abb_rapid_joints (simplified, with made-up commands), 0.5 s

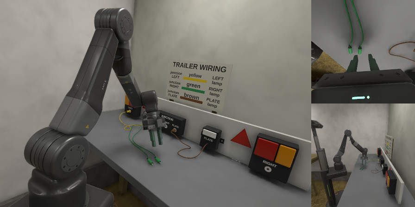R joints 8 35 102 -27 58 134, 432 -197 78, -24 -35 -91, 82 -57 1, 31. Torso joints 545. Base. Camera -256 -341 436, 94 24 -23, 28 -95 12
MoveAbsJ [8.0,34.7,101.8,-26.8,58.0,134.0], v10, fine, tool0;
g_MoveTo 31.3;
Set_torso [545.0];
Set_base [0.0,0.0,0.0];

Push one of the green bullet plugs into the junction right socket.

MoveAbsJ [9.7,36.6,102.6,-24.9,57.7,140.4], v60, fine, tool0;
Set_base [-0.1,0.1,0.0];
